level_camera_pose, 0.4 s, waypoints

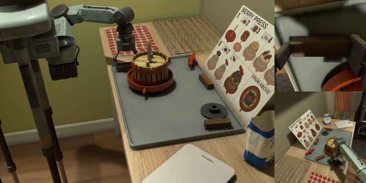R -77 740 1328, 0 100 0, 100 0 3, 92. Base. Camera 772, -2 56 83, 100 4 0
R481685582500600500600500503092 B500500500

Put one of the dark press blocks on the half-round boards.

R483659578500600500592500540081
